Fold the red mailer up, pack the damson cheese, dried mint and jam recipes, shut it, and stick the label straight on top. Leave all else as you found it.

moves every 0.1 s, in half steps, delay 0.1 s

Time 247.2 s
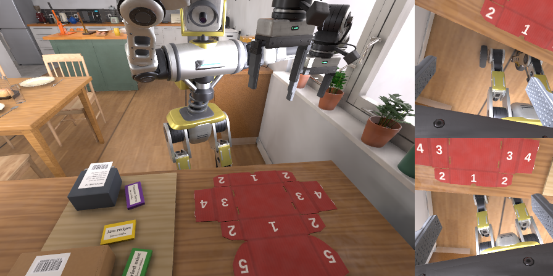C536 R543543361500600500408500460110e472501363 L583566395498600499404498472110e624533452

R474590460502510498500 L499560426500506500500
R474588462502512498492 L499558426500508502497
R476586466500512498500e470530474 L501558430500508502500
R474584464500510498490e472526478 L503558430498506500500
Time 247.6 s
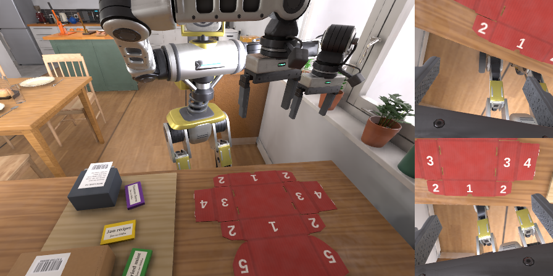C536 R538560354501600501406501467110e465508355 L583578382497600500403497476102e623537442

R474584462500510498500 L501558430498506500500
R474586462500510498497 L501558428498506502495
R474586462500510498500 L501560428498506502500
R474586462500510498500 L501558430498506500500e474516448
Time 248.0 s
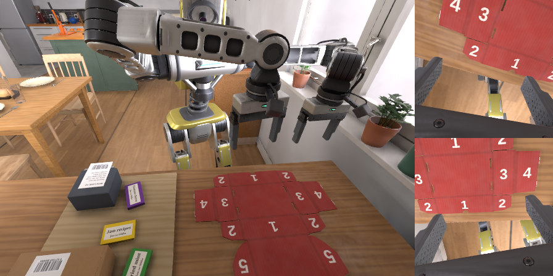C536 R532578346503600501403503474097e459515350 L584591366496600500402496481097e619542430

R474584464500510498500 L501556430500506500500
R474584464500512498495 L501556428500506500495
R476586462500512498500 L501558428498506502500
R476586462500510498500e492538488 L501560432498506502500
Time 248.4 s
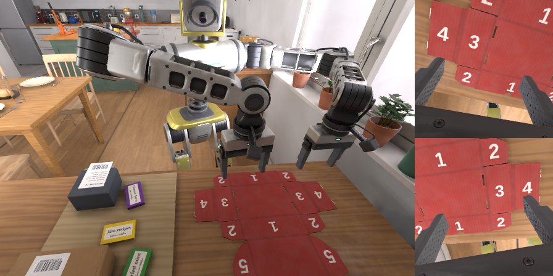C536 R527597338504600501402504482092e455525346 L584603351496600500401496485092e613546418

R478584466500508498500 L500562438498506500500
R480584474500508500500 L500566450498504500500
R488584484 L500572470
R496576494498502500497 L500570488498502500497
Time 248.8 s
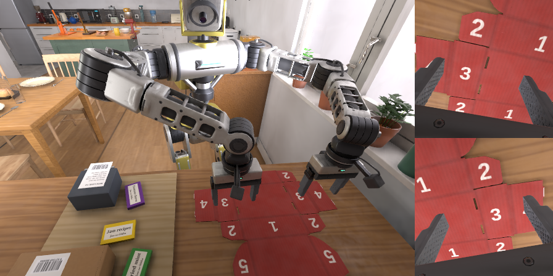C536 R522616331505600501401505489092e454534343 L584617338495600500401495489092e604554408

R500546500498500498497 L500544498498502500497
R500516500 L500514500
R500500500500500500500
hold
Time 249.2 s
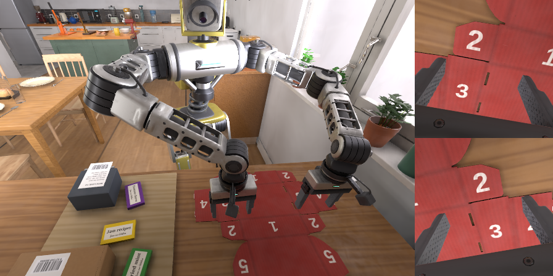C536 R521627330506600500401506490089e455540343 L584627336495600499401495490089e601559406

hold
hold
R522522496 L488524492
R546542492 L476548484
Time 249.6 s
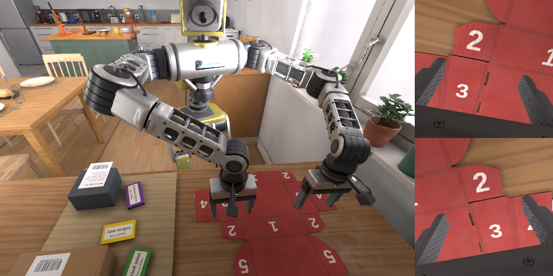C536 R522627330505600501401505490089e455540343 L584627336495600499401495490089e601559406

R554552492 L472558482e464524476
R546550492 L478550486
R528544496 L486540492
R512538498 L494534498
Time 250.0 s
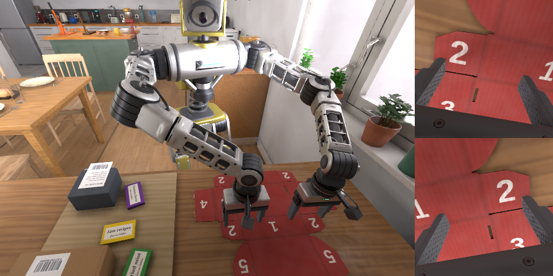C536 R531637328505600501401505490089e466549344 L579637333495600500401495490089e595564402

R504530500 L500526500500498500500
R500520500 L500518502
R498510498500496500500 L498510502500496500500
R496508494500492500500 L494510508500494500500
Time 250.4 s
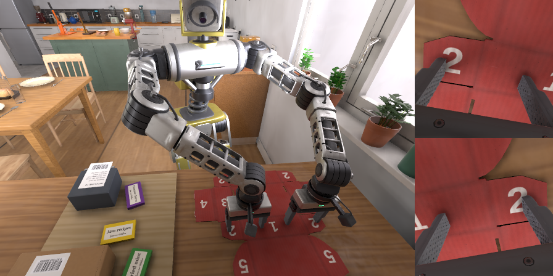C536 R533643328505600500401505490089e469553345 L578642333495600499401495489089e592567401

R494508490500486500500 L490510516502486502500
R490508486500480498500 L486508522502480502500
R490508484500476498500 L482508526502476504500
R488508482500474498500 L478508528502474504500
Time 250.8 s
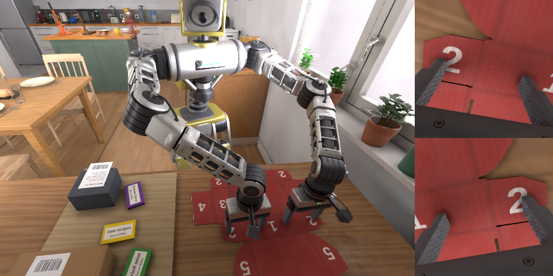C536 R532643327504600501402505481088e469554345 L577643335497600499402496481089e594567403

R488508484500476498500 L478508528502476504500
R490508486500478498500 L480508526500478504500
R492508490500482498500 L484508522500482504500
R494506492500488498500 L490508516502488504500
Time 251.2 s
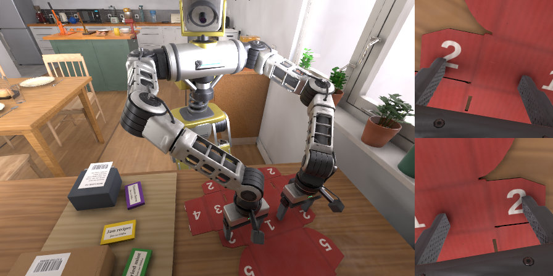C536 R531643324504600502407505465088e468555345 L573642340497600497406496465089e598566406

R492496494e492488498 L496498510e508492504
R484484492 L506488508
R464480486500502498500 L532480510500500502500
R448480480500504500500 L550480516500504500500
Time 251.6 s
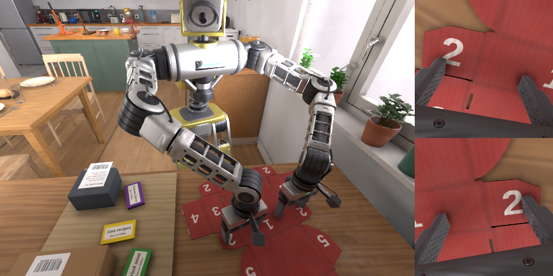C536 R529642323504600502409505460089e466553344 L572642342496600498408495460089e600565407

R462490486500504500500 L540488512
R486496494
R498500500
hold
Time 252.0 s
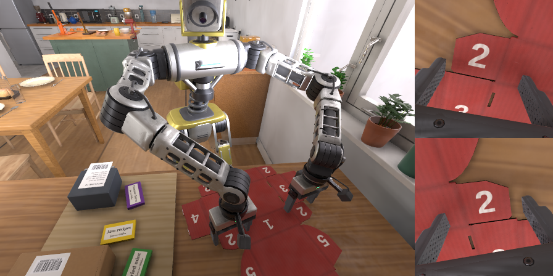C536 R521639320505600502408505462089e459550343 L579639344496600498408495462089e605563411

R500502502 L500502498
R504514504500502500500 L502514494500504500500
R506528506500506500500 L502526490500506502500
R506528504 L500526492
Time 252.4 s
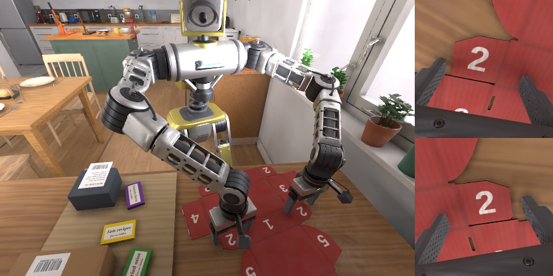C536 R522641321505600502407505463089e460551343 L580641343495600498407495464089e604564410

R504518502 L498518496500502500500
R502508500
L500508500
hold
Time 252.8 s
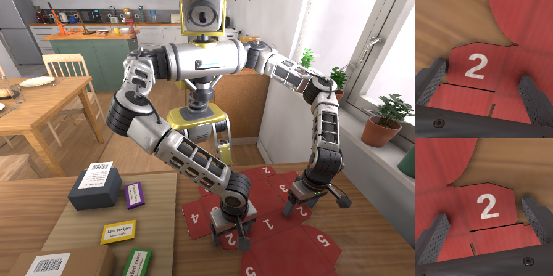C536 R522643321505600501407505465089e461553343 L580643343496600498407495465089e602566409

hold
R506504502 L494506498
R510502504 L490504496
R514502506 L486504494
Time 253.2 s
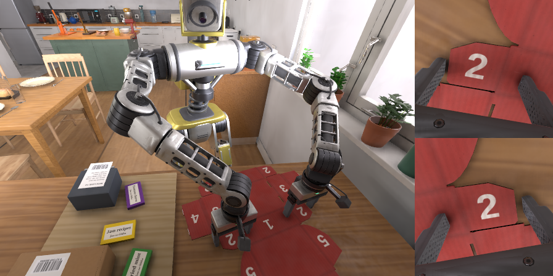C536 R523643321504600501407504465089e462553343 L580643343496600499407496464090e602566409

R514500506 L484502494
R510494504 L486494496
R508484502 L488486496
R512474504 L488476496
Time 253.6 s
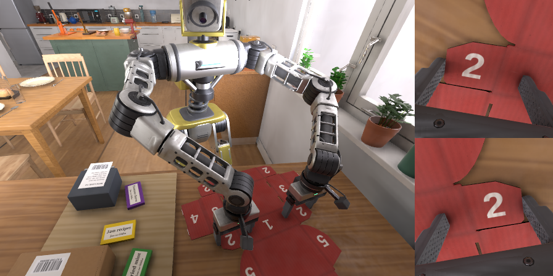C536 R524643322504600501406504465090e463553343 L578643342497600499407496464090e601566408

R514470506502500496495 L486470496498500504495
R516468506 L482466494
R520464508502498496484 L478466492498500504481e500478494
R522468510 L476468492
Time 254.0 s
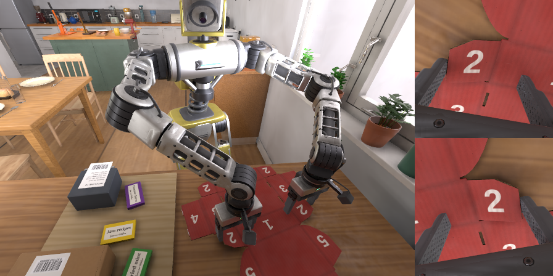C536 R524636321502600501406503465074e462550343 L579636342498600499407498463075e602563408

R530476514502498494478 L466478490498502506478
R524486512504500492500 L472486492498502508500
R528498512506500488482 L468498490496504514482
R524504512508500484500 L474506492494502518500
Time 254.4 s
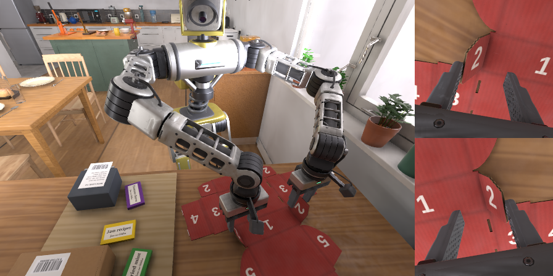C536 R528629323505600501406505465037e463546343 L575629340496600498407496464037e602559407

R522514510510498480495 L476516492494500522494
R524520510510500476500 L474522492492500526500
R526528512512500474500 L472530492492500526500
R526538512512500474500 L474538492492500526500
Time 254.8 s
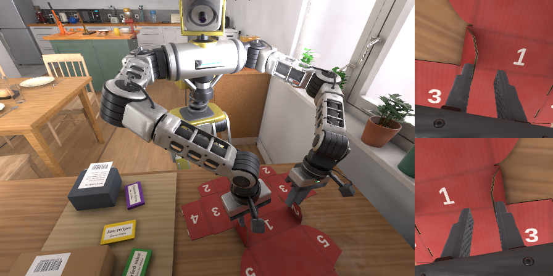C536 R534628325520598506409521465028e460547343 L568627338480598492409479466027e603561409

R520548510512500476500 L480548494492500526500
R522538506508500476500 L478534490490500526500
R518524506506500480500 L482524494492500520500
R512524504504500486500 L488526496496500512500
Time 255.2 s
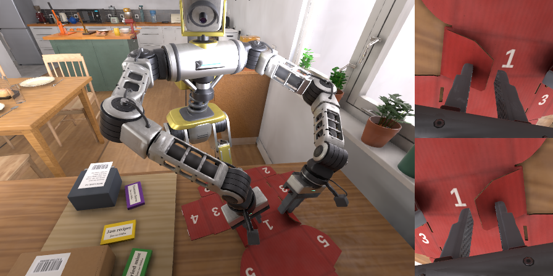C536 R538635327537592514414539468028e456556343 L564635337463592486414461467028e604569412

R506524502 L494524498498500506500
R502518502 L496518498
L500510500
R494486498498500508500 L508486504504500492500
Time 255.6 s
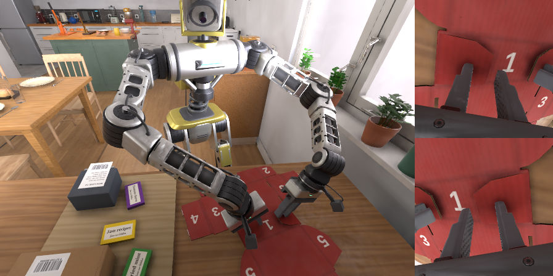C536 R540639328541590515416543468028e456561344 L562639336459590485416456468028e602573412

R484464494494500518500 L518464506506500482503
R474456490492500522500e506444494 L526456508508500478500e510454492
R466464488492500522505 L534464512508500478504e510458494
R462478486492500522500 L538478514508500478500e508468496
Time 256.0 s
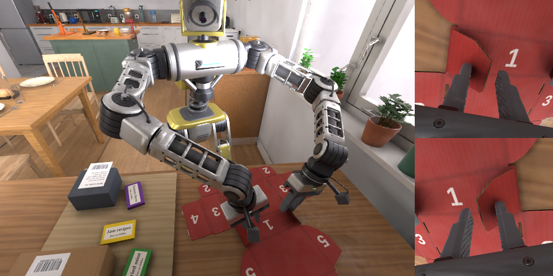C536 R535633326529595511411531467028e457554343 L567633338471595489411469466035e604567411

R464484488492500520514 L536484516508500480509
R468476506494498516500 L520474526506500484500
R470464524496500512516 L506464538504500488517
R452474536498500510500 L514474556504500490500
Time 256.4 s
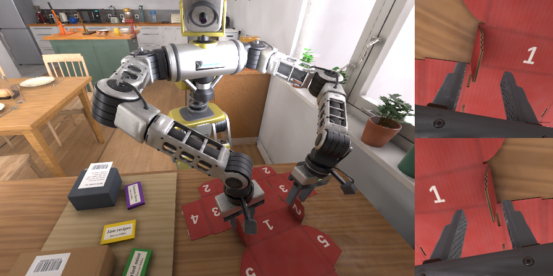C536 R528627326516598506408517465058e456546342 L572627342484598494408483465058e606561412

R432492535498500510514 L527494572504500492514
R422510531498500510500 L535510576504500492500
R422518527498500508509 L539518572504500492509
R426530519498500506500e452494506 L543530564504500494500e528498550
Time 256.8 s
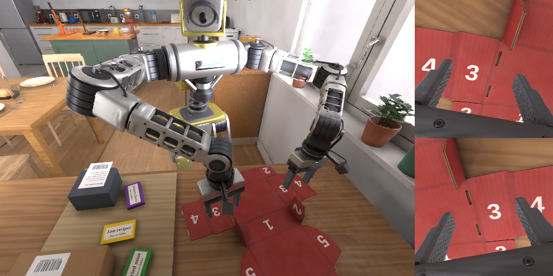C536 R513626333509600504407510465083e446540343 L578626357491599496407490465084e614558421

R432540511498500506507 L546540554504500494507
R436546505 L546546546502500496500
R440546504500500504500e458534506 L542546540502500496500
R462530502e466528506 L526528524
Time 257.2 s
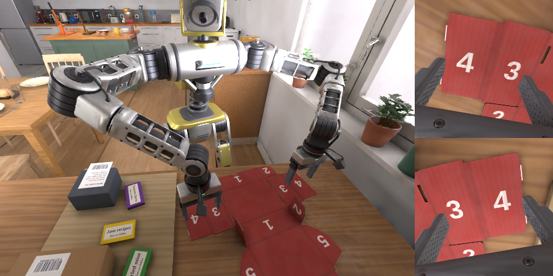C536 R499635335506600502407506465090e436541344 L588635369494600498407494464091e620559432

Re488516502 L508510508
L500500500
hold
hold
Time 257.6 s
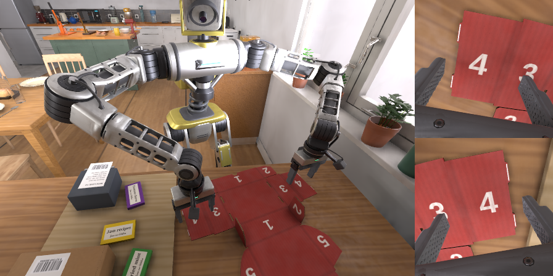C536 R496637335505600502407506465090e432545344 L590637371495600498407495464091e620559435

hold
R502516498 L496518498
R502532498 L494534496
R502534500 L494532496
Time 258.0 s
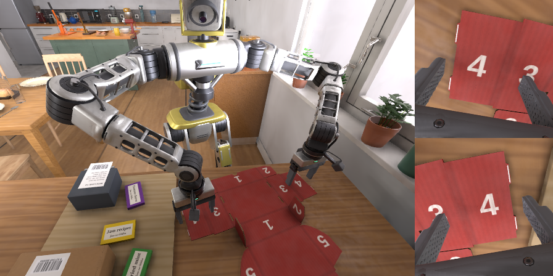C536 R496640335505600502407506465090e432546344 L590640371495600498407495464091e620560434

R504522500 L496520496
R506510502 L494510498
R510504504 L492504496
R512504504 L488504496
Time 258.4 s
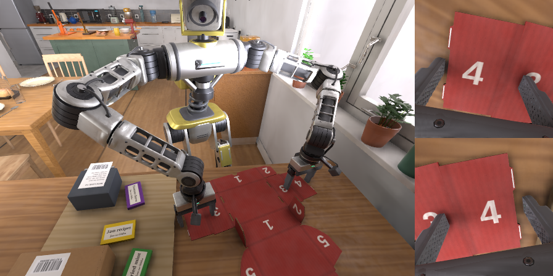C536 R496643335504600502407505465091e434549344 L589643370496600498407496464091e619562432

R514502506 L486502496
R512494506 L490494498
R508484504 L492486498
R508474502 L492474496
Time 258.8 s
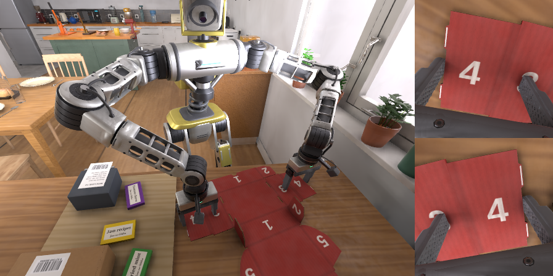C536 R498643336504600502407504465091e436549343 L588643370496600499407496464091e618563431

R510468504500500498494 L490468496498500502494
R516466506 L486464494
R522464508500500496482 L480464492498502504480
R524466510 L476468490
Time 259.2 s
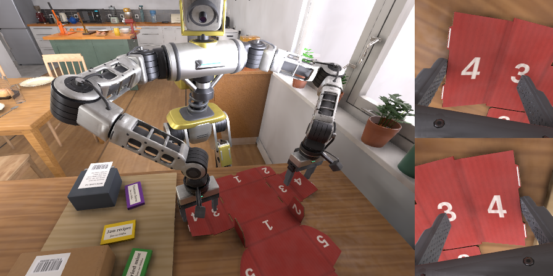C536 R498636335502600501406502465075e435546344 L588636370498600499407498463075e619560432

R536474514504498494478 L464478488498502506477
R532484512504498490500 L468486488498502510500
R534496512506498486478e502500500 L464498488496502516479
R526504510508500484500e494504502 L472506490494502518500e502506506
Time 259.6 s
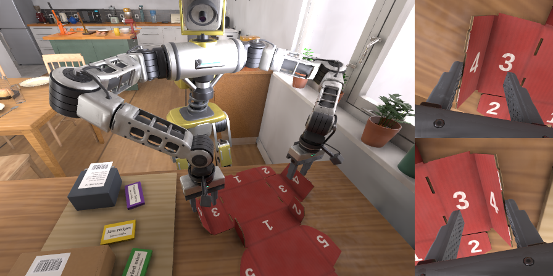C536 R502628337504600501407504465037e436542344 L583628368496600498407496464037e619557430

R526514508508500484489 L474516490494502518489e502506506
R526520510508500484500 L472522490496500516500
R528526510506500484500 L472528490496500516500
R528534510506500486500 L474536490496500516500
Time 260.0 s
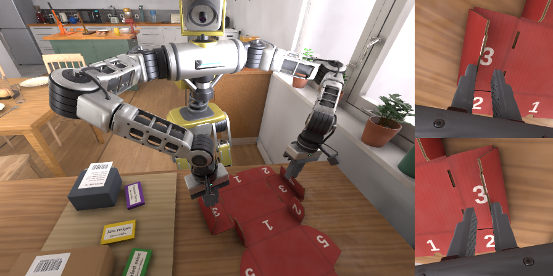C536 R508628340515599506408516465019e436542344 L577628365485599494408484465019e619558430

R524540508504500488500 L478542492496500512500
R524532508504500488500 L476532490494500510500
R518522506502500492500 L480522494496500506500
R512518504 L488516496
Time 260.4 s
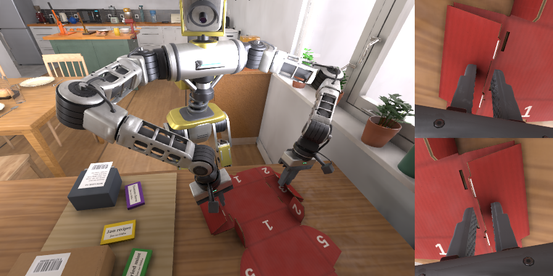C536 R513635342523597509409525466019e437548343 L572635364477597491410475465020e618562430

hold
R488486496498500504503 L510486504500500498503
R472466490498500508508 L526468510502500494508
R462464486496500510500 L540464514504500490500
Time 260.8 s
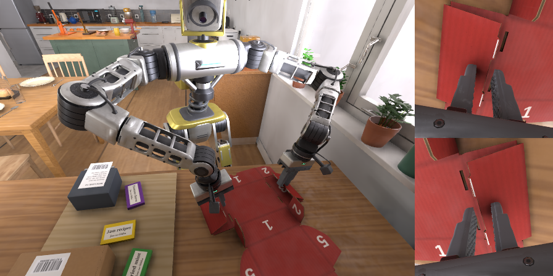C536 R513634341522597508409524465019e437549343 L572634364477597491409476466028e618563430

R458476484496500510514 L544474516504500488506
R454490482496500510500 L546488518504500488500
R454496488496500510507 L542496520504500490507
R468480514498500508500 L516482530504500492500
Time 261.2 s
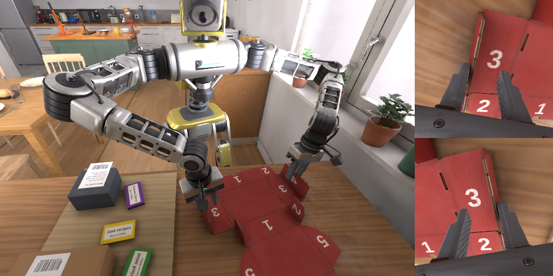C536 R503630338515599505408516465041e432544344 L582630368486599494408485465041e620559434

R488462546498500506518e488466506 L482462542502500494517
R499470574498500506500 L452470556502500496500e508482516
R507496590498500506518 L433496563502500496518e502490504
R513520586498500506500 L432520555502500494500e498508494
